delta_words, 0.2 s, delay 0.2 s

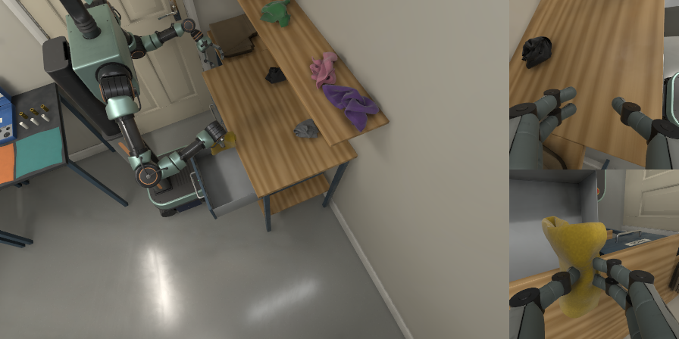R -251 1211 783, -11 88 47, -34 -48 81, 13, tips 0 -26 145, 12 5 146, -12 3 146. L -293 1226 1311, 56 74 -37, -79 33 -51, 44, tips 0 31 145, 12 -30 147, -12 -30 146. Base. Camera 2148, -6 90 44, 100 6 0

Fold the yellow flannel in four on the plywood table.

R right 46 up 26 away 48 tipaway 3 cw 1 tipright 4 close 13t500522491i500483491m500485492 L away 1 open 1t500500500i500500500m500500500 B500500500
